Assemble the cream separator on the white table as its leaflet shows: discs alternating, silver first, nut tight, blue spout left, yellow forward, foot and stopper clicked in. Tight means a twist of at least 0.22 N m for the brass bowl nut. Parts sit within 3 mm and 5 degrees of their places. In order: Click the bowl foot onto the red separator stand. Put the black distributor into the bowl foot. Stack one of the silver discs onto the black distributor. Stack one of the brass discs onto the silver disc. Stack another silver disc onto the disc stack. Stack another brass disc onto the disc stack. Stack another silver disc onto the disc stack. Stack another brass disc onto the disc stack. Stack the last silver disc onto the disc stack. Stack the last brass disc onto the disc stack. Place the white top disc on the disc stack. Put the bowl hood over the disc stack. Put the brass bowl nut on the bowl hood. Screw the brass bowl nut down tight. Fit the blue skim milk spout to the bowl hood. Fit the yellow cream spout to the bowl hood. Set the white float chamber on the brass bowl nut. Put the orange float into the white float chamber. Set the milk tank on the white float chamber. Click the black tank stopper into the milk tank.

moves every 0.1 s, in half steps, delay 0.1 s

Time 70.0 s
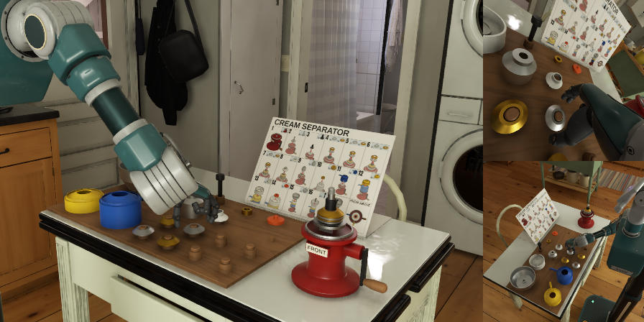C516 R470626553500600500590500544077t515501624i523593626m506593626r490540566l479539560e466568460

R498522498t500509500i500492500m500491500
R498522498t500511500i500490500m500488500
R498518498t500504500i500490500m500495500
R496510499t500503500i500497500m500495500
Rt500500499i500501500m500499500
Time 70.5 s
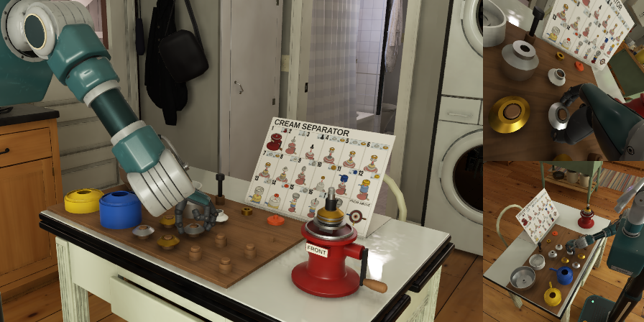C516 R470631553500600500590500544057t515510625i523582626m506583626r490540566l479539560e464569460

Rt500504500i500500499m500497500r500500499l500500498
Rt500501500i500498500r499500500l500499500
Rt500502501i500499500
Rt500504500i500499500m500497499r500500499l500500499
Rr500500497
Rt500505500i500499500l501500497
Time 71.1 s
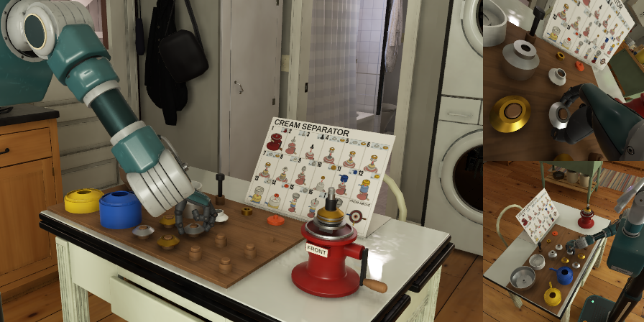C516 R470631553500600500590500544053t515513625i523581625m506580625r490540565l479539559e464569460

Ri500498500m500497500r500500497l501500498
Rr500501498l500501498
hold
Rt500504499r500501499l500501499
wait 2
R498484500
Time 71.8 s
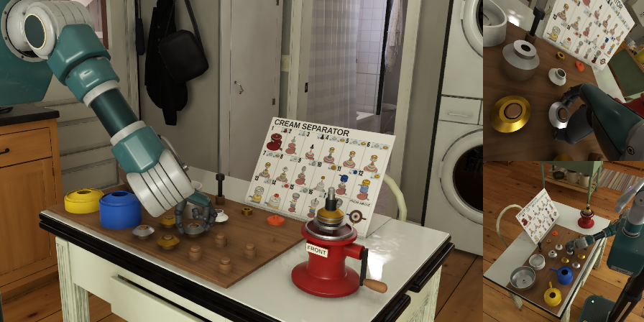C516 R470631553500600500590500544052t515513624i524581625m506580626r490541561l478540555e464569460

R498468500t500503500i500499500
R503456495m500498499
R510450490500502500500
R528438478498506500500r500500501e531466482
R545428467500510500500t500504500e540452472
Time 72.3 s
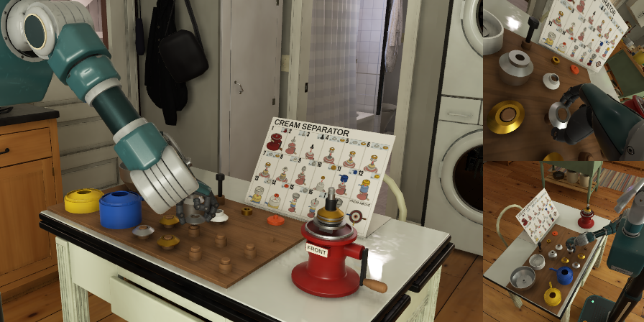C516 R471622552500600501590500544052t515513624i524581625m506580625r490541561l479540555e467567458

R557426459500512500500m500497500
R563428456500512500500t500505500i500498500r500500499
R564430453500512500500
R566434451500512500500
R570436450500514498500
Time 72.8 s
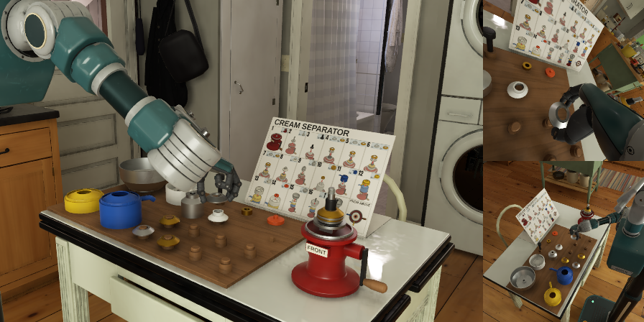C516 R486605542500600501594500535052t515513624i524581625m506580625r490541561l479540555e477551448

R572438450500514498500t500503500i500499500m500498500e533400461
R572442450500514500500r500500501
R572444450500514500500l500499501
R565450455500514500500
R558456463500512500500t500504500
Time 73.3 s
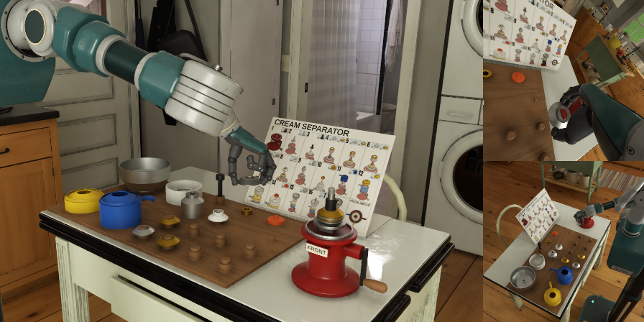C516 R506589528500600501597500523052t515513625i524581625m506580626r490541561l479540555e485523438

R558460463500512498500l501500500e521320525
R567460455500512498500e504338530
R579458444500516498500r500500499e487376517
R582462438500518500500e481414508
R582474438500516500500e487454505
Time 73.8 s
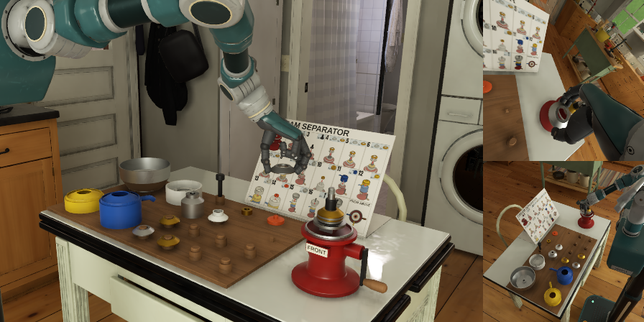C516 R527577514500600500600500509052t515513625i524581625m506580626r490541562l479540556e488483442

R579488442500514500500e494482501
R568504451500514498500e502506500
R550520464500510498500e508524499
R532528476500506500500
R515522485500504498500
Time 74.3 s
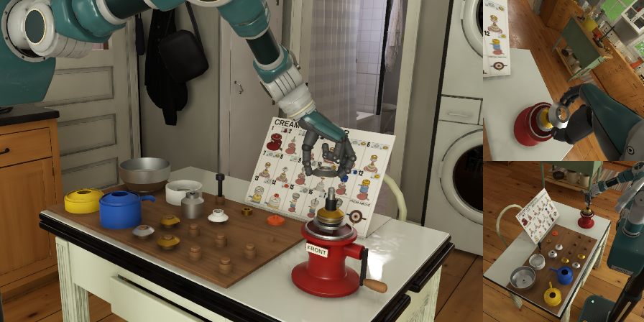C516 R547577499499600500600501496052t515513625i524581625m506580626r490541561l479539556e486478443

R505512493
R498504498
hold
hold
hold
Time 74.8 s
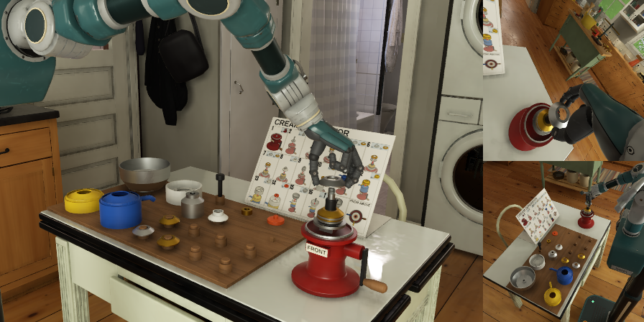C516 R550580498500600500600500494052t515513625i524581625m506580626r490541561l479539556e487482442

hold
R498514498498500502500
R496530499499500504500
R496542499
R498544498
R498546498
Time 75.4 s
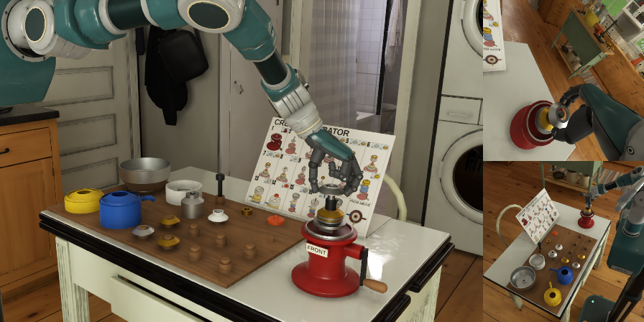C516 R550586498498600499600502494052t515513625i524581626m506580626r490541561l479539556e488488441

R496540501
R496532499
R496520499
R496510501
hold
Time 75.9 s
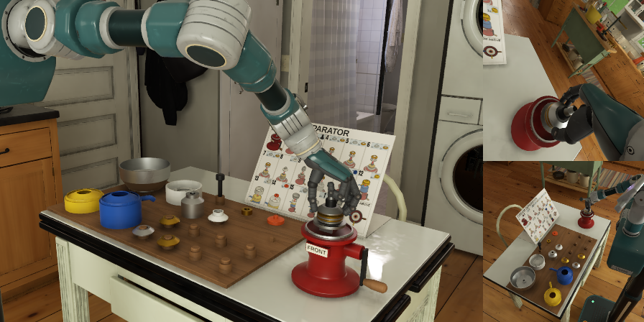C516 R550596498498600499600502494052t515513625i524581625m506580626r490541561l479539556e489501439

hold
hold
hold
Rt500502500m500499500
Rt499500500i500499500m500499500
Rt500499500i500501500m500501500
